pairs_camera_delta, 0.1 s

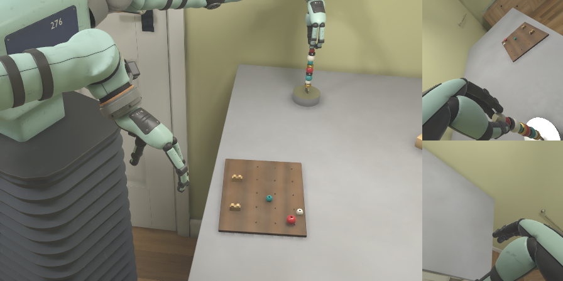R -84 49 884, -1 80 60, 84 33 -44, 81, tips 13 -10 103, 18 89 104, 3 90 105. L 280 -268 1523, 0 80 59, -20 -58 79, 14, tips 14 -24 105, 20 -50 106, 5 -51 105. Base. Camera 875, 0 -80 -60

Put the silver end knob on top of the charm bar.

R: position x=+0 y=+0 z=+0 rotation rx=+0.1 ry=+0.0 rz=+0.0 | L: position x=+0 y=+0 z=+0 grip=+5 thumb thumb_x=+0 thumb_y=+2 thumb_z=+0 index index_x=+0 index_y=-3 index_z=+0 middle middle_x=+0 middle_y=-4 middle_z=+0 | base forward=+0 left=+0 turn_left=+0.0
